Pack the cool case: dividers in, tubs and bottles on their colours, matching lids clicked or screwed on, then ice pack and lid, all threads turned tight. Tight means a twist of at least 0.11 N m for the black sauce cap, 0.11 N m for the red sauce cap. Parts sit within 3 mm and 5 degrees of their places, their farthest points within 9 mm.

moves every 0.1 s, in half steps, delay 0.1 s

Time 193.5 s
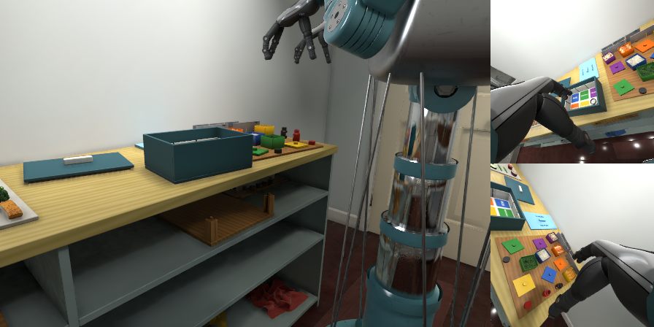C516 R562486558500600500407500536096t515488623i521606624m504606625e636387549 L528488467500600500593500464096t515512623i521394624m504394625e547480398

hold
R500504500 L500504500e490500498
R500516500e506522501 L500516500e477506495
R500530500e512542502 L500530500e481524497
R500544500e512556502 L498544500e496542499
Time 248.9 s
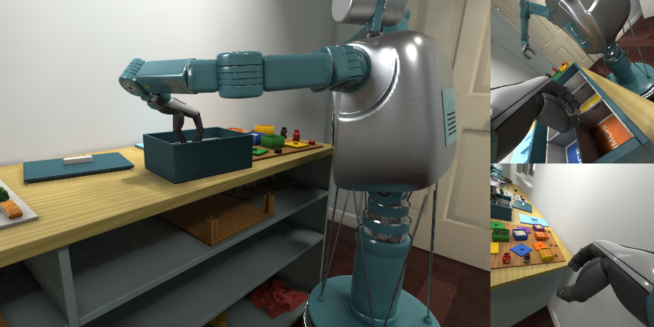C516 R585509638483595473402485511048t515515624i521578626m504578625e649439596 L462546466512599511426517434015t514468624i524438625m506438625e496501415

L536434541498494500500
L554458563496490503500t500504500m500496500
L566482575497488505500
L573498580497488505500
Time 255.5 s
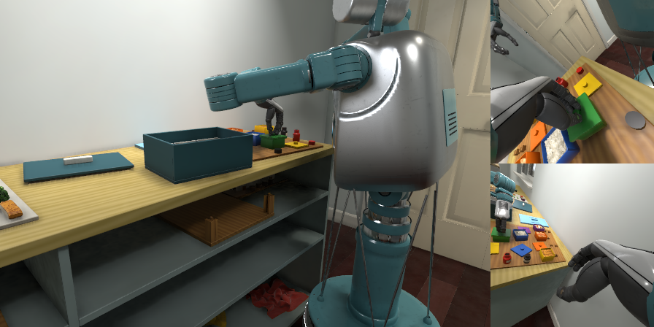C516 R585509638482595473402485511048t515515624i521578626m504578625e649439596 L527552545500600502428501431008t515464624i524442625m506440625e485512463

L500506498
L500492498e498490498
L500478500e498482498
L500466500
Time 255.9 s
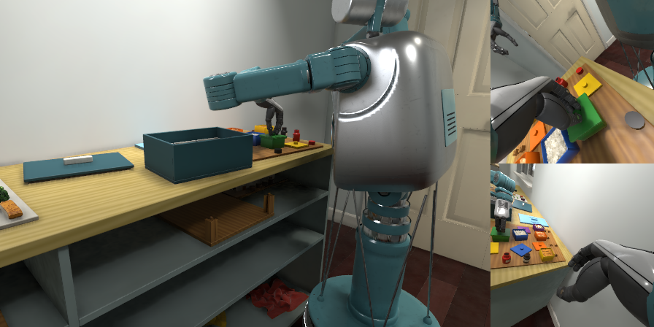C516 R585509638483595472402485511048t515515624i521578626m504578625e649439596 L527552545501600501427501431008t515464624i524442625m506440625e484512463

L500464500
L500474500
L500480500
hold
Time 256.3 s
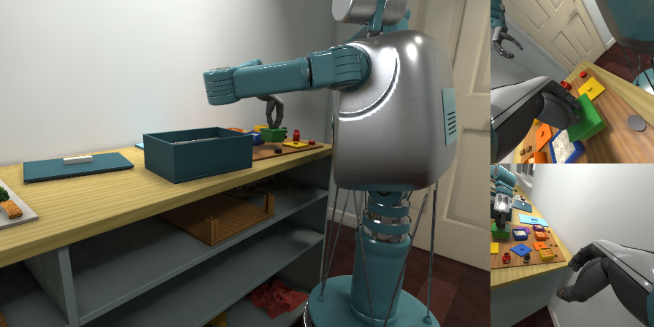C516 R585509638482595473402485511048t515515624i521578626m504578625e649438596 L527545545501600501427501431008t515464624i524442626m506440625e484508463

hold
hold
hold
hold
L500482500
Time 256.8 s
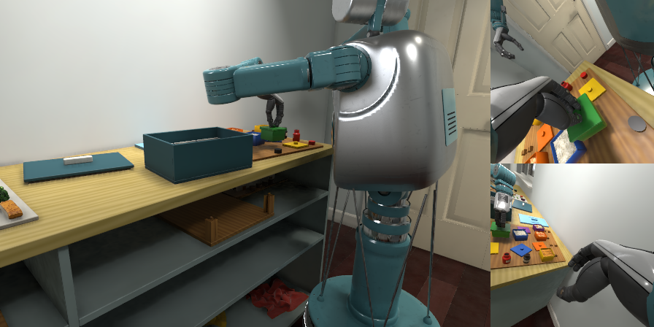C516 R585509638482595473402485511048t515515624i521578626m504578625e649438596 L527544545501600501427501431008t515464624i524442626m506440625e484508463

L498464498
L486446488
L470440472
L446446451
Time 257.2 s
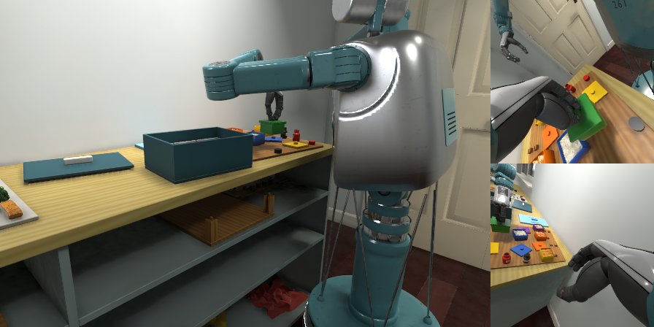C516 R585509638482595472402485511048t515515624i521578626m504578625e649438596 L526538544501600501427501431008t515464624i524442626m506440625e484505463

L430456436
L421466429
L420472427e508484420
L420476427500498500500
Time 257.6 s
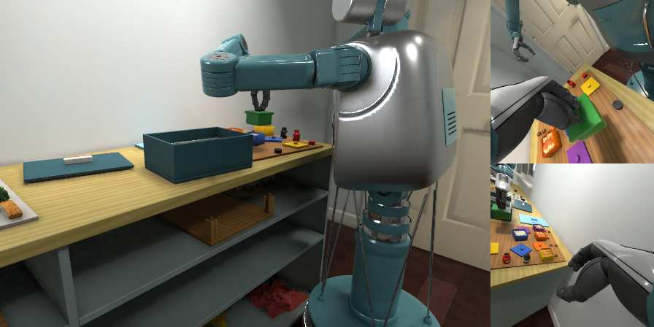C516 R585509638482595472402485511048t515515624i521578626m504578625e649438596 L510527530501600502427502431008t515464624i524442626m506440625e483501450

L418478427
L418480425500500498500
L418484425
L418486425
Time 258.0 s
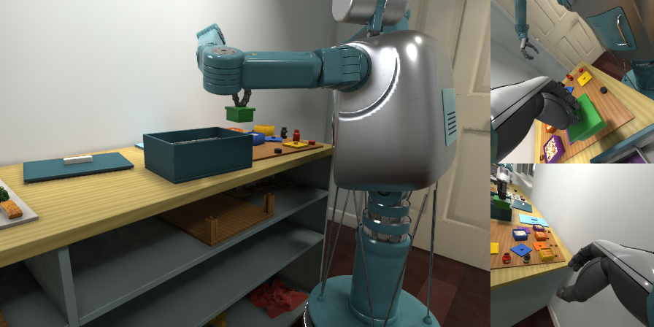C516 R585509638482595472402485511048t515515624i521578626m504578625e649438596 L493523515502600502428503431008t515464624i524442626m506440625e486499436

L418488425
L418492425
L418496425e507488481
L423500431
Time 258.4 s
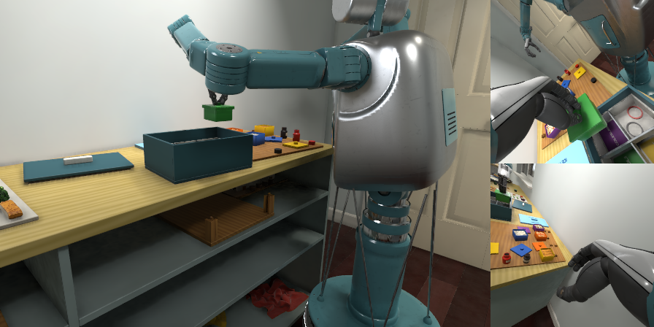C516 R585509638482595473402485511048t515515624i521578626m504578625e649438596 L476521499502600503428503431008t515464624i524442626m506440625e489498428

L430504438
L444512450
L456518462
L472522476
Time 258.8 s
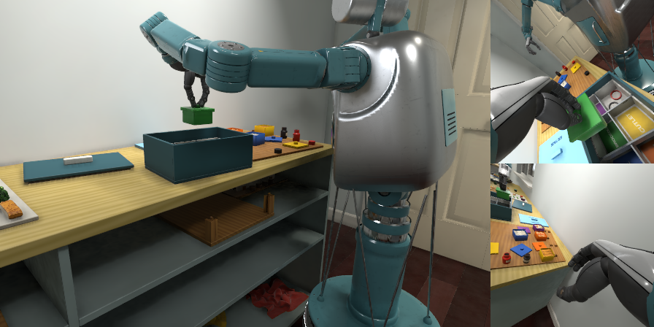C516 R585509638482595473402485511048t515515624i521578626m504578625e649439596 L462522487502600503428504431008t515464624i524442626m506440625e490497426

L486520490
L495512497
L500504500
hold
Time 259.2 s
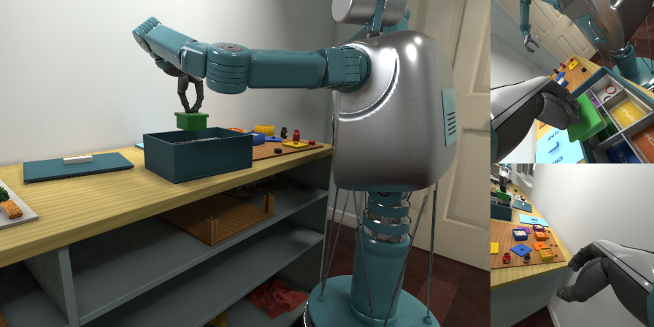C516 R585509638483595473402485511048t515515624i521578626m504578625e649439596 L459526484502600502428503431008t515464624i524442626m506440625e490498426

hold
hold
L500520500498500500500
L500542500498502500500
L500554498498502498500
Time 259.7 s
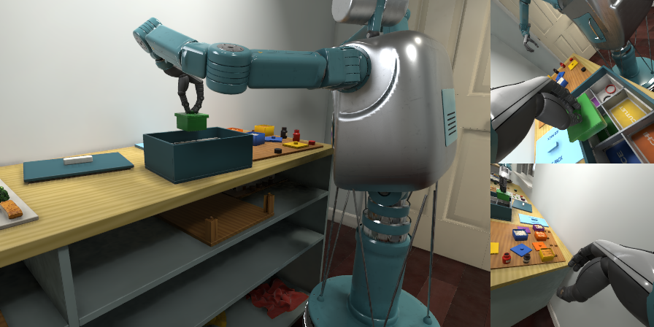C516 R585509638482595473402485511048t515515624i521578626m504578625e649439596 L459527484502600502428502431008t515464624i524442626m506440625e490498426

L500554498
L500552500
L500548500
L500544500
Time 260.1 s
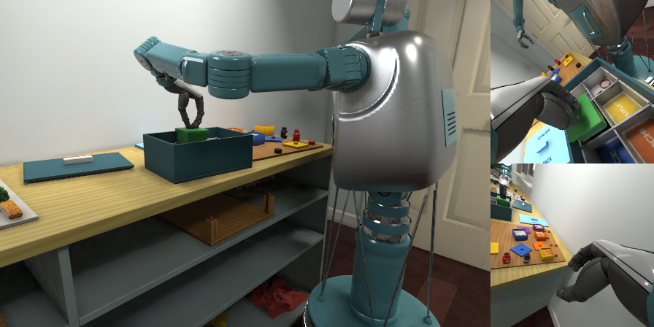C516 R585509638483595473402485511048t515515624i521578626m504578625e649439596 L459538484502600500427502431008t515464624i524442626m506440625e490502425

L500542500
L500536500
L500530500
L500524500
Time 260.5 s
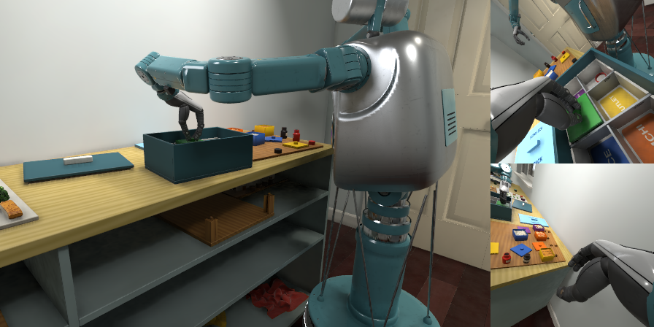C516 R585509638483595473402485511048t515515624i521578626m504578625e649439596 L459547484503600500427502431008t515464624i524442626m506440625e491504425

L500518500
L500512500
hold
L500502500
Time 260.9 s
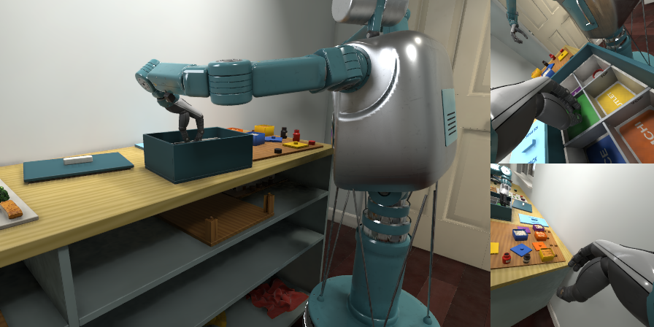C516 R585509638483595473402485511048t515515624i521578626m504578625e649439596 L459551484502600501427502431008t515464624i524442626m506440625e491505425

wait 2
Lt501493498i499503499m500503499
Lt500499500i500501500m500501500
L500498500t500501500i500499500m500499500
L500496500t500501500i500498500m500498500
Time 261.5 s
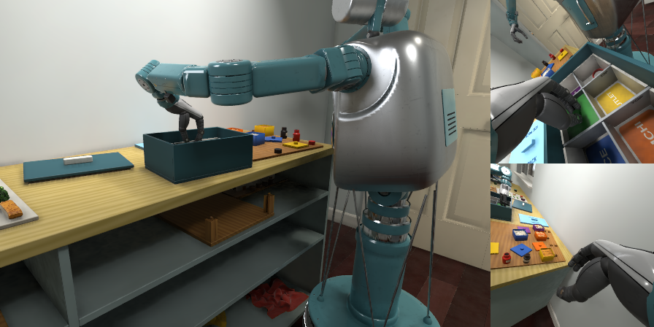C516 R585509638483595473402485511048t515515624i521578626m504578625e649439596 L459552484502600501427502431010t514465625i524442626m506439626e491505425

L500492500t500502500i500497500m500498500
L500484500t500502500i500497500m500497500e500488498
L500474500t500506500i500495500m500496500
L500460502t501502500i500499500m500500499
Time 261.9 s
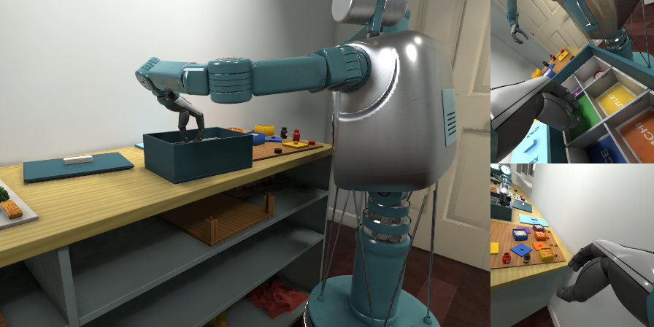C516 R585509638483595473402485511048t515515624i521578626m504578625e649439596 L459550484502600500427502431014t514467625i524439626m506437626e491504425

L503440504t501505500i500495500m500497500
L506426513500498500500
L519438544500488500500
L534460578500480500500
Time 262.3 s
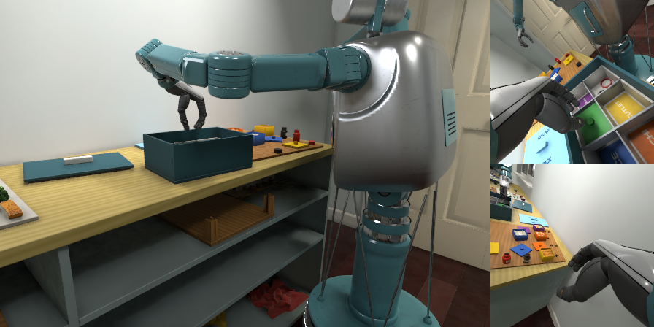C516 R585509638483595473402485511048t515515624i521578626m504578625e649439596 L460537486502600501428502430025t515473625i524433626m506433626e490501425

L543482597500476500500
L546496602500474500500
L545504600500474500500e488502530
L546508602502474500500e489500532
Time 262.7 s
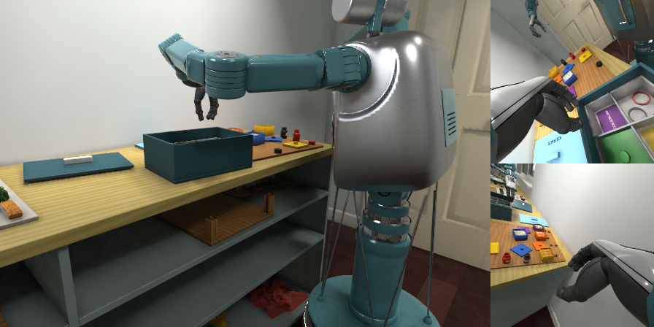C516 R585509638483595473402485511048t515515624i521578626m504578625e649439596 L469533506502600500442501419026t515473625i524433626m506433626e488501430

L544508603502474500500
L544510603502474500500
L544512603502474502500
L546514602502474502500
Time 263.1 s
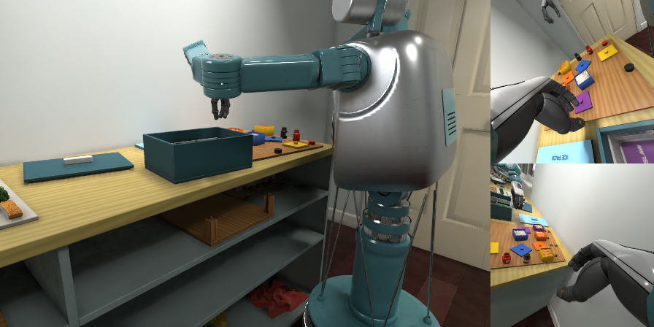C516 R585509638483595473402485511048t515515624i521578626m504578625e649438596 L479535527502600501458501409026t515473625i524433626m506433626e485502439

L545516600502474500500
L543516601502474500500e493502572
L544518603500474502500e496498580
L544516603500474502500e501502585
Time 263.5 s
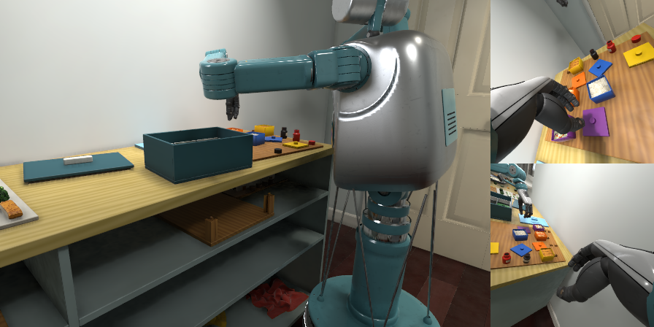C516 R585509638483595473402485511048t515515624i521578626m504578625e649438596 L487538546501600501473502404026t515473625i524433626m506433626e483504453

L543518601500474500500e505502588
L543518601502474500500
L543518601502474502500
L543520601500474502500
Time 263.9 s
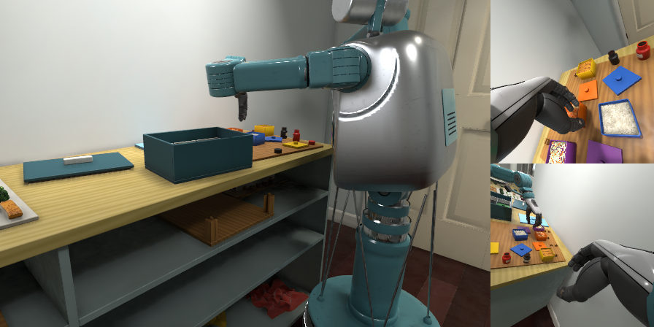C516 R585509638483595473402485511048t515515624i521578626m504578625e649438596 L498542570501600501494502400026t515473625i524433626m506433626e484504472

L540524593500476502500
L534530582500480502500
L523536561500484500500
L516540542500488500500e522512539
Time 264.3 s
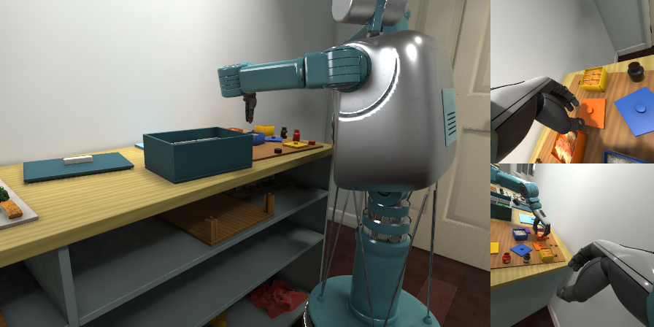C516 R585509638483595473402485511048t515515624i521578626m504578625e649438596 L506547588500600501509501400026t515473625i524433626m506432626e491505491

L507536521
L501526508
L498514500
L500506500
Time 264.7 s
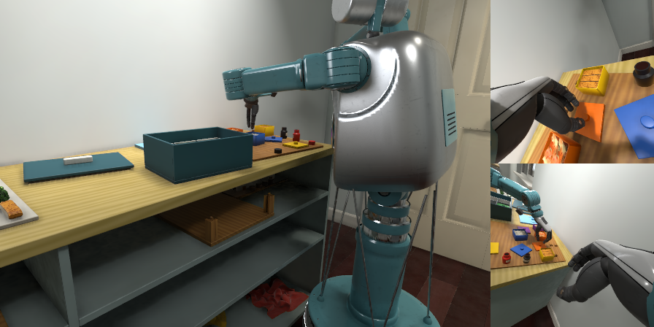C516 R585509638483595473402485511048t515515624i521578626m504578625e649439596 L508553592500600501513501401026t515473625i524433626m506432626e494508497

hold
hold
hold
L500516500
L500532500
